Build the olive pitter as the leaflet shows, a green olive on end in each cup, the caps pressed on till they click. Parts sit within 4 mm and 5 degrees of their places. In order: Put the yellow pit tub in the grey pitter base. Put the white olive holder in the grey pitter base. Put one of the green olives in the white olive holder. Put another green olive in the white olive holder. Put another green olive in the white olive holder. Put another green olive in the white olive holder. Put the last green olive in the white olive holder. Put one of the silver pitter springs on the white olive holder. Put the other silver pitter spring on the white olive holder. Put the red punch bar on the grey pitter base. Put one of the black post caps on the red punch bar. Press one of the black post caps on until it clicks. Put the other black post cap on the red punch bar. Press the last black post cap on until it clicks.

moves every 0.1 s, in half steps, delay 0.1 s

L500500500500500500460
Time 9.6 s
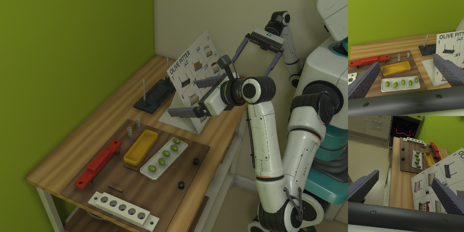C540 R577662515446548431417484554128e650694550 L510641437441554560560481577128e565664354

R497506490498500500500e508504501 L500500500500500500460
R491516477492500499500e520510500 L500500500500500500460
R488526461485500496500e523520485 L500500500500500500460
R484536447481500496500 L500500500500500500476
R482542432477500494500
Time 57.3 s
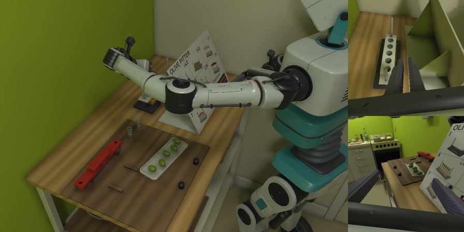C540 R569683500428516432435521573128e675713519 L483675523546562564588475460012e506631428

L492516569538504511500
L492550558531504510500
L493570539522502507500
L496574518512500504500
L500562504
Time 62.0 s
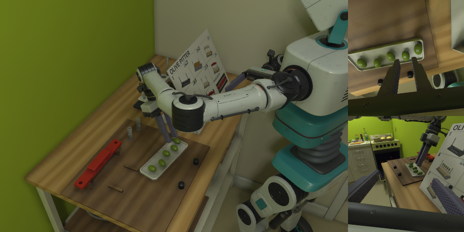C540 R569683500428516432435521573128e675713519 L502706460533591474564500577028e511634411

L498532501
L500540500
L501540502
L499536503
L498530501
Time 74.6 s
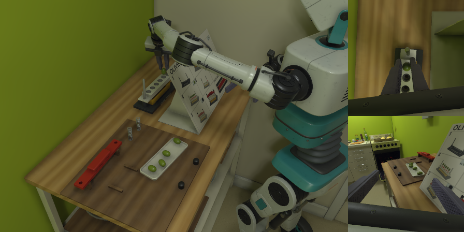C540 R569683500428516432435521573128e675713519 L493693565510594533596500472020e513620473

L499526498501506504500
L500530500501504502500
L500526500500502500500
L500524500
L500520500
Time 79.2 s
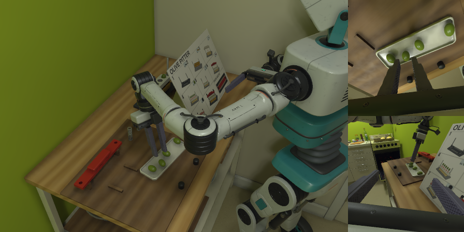C540 R569683500428516432435521573128e675713519 L491706442520594473581500559028e519641397

L499538503500504500500
L499538503500504500500
L500534500
L500528500
L500516500
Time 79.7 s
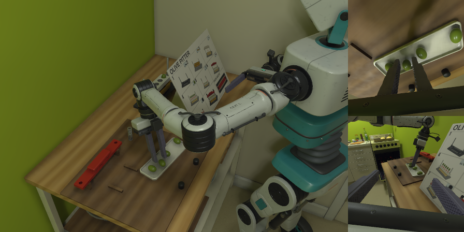C540 R569683500428516432435521573128e675713519 L491715442519594472583500556028e518640399

hold
hold
L500500500500500500497
hold
hold
L500500500500500500497
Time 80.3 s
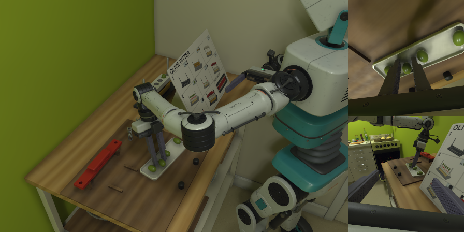C540 R569683500428516432435521573128e675713519 L491717442519594472583500556025e518640399

hold
L500500500500500500497
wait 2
L500496500
L501476504502500499500
L500456511504502499500
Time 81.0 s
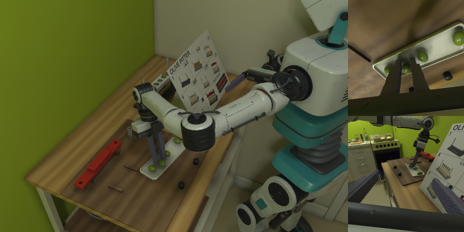C540 R569683500428516432435521573128e675713519 L491717442519594472583500556021e518640399

L497450533514508493500
L496452557525514486500
L496460574532518484500
L495466583537520484500
L493468584537522486500
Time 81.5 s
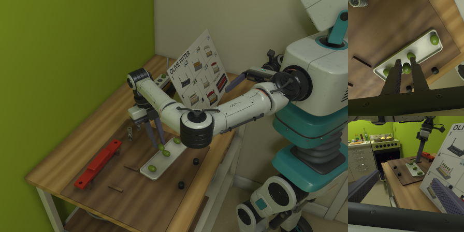C540 R569683500428516432435521573128e675713519 L490705454525596487587483547021e516638401

L493466584541522489500
L493466584541520491500
L492466582540518492500
L492466582540518494500
L492466582543518495500
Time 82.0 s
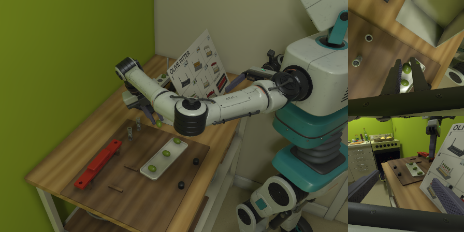C540 R569683500428516432435521573128e675713519 L488695477536592516590461518021e512634409

L492464582544518498500
L492464582543518501500
L490464583543516501500
L490464583543514501500
L489462581544514505500
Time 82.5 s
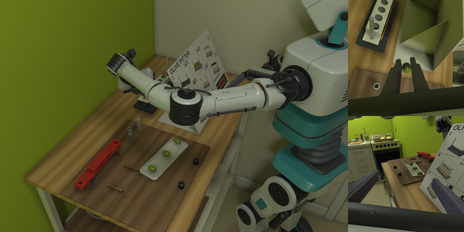C540 R569683500428516432435521573128e675713519 L486685500543578545590459485021e509632416

L491462580545512507500e493496526
L491462580545510507500
L489460581544508509500
L489468581545508511500
L489478579545506511500
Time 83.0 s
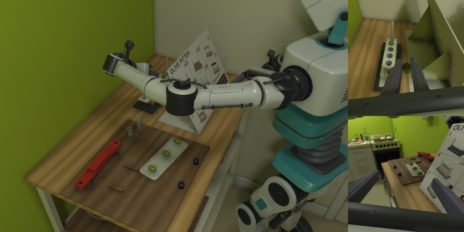C540 R569683500428516432435521573128e675713519 L483675523546556568589476460021e507632425

L490514570540504511500
L492550558533502509500
L494572536522500507500
L496574518510500505500
L498560507
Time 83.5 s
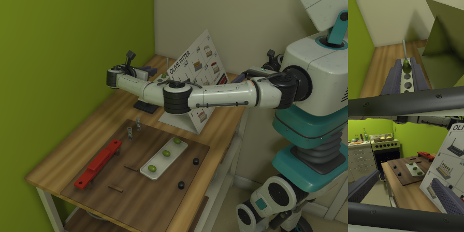C540 R569683500428516432435521573128e675713519 L481682540545535582588499452021e505641436

L499546503
L500524500
hold
hold
L500500500
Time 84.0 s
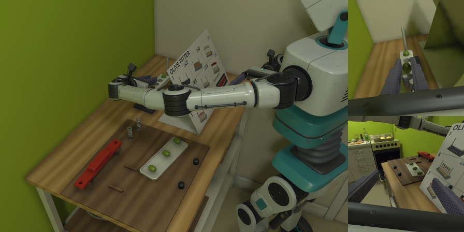C540 R569683500428516432435521573128e675713519 L481692541545534583588500452021e505645439

L500504500
L500514500
L497526499503500501500e500504513
L497530499e502506512
L500526500e500516511
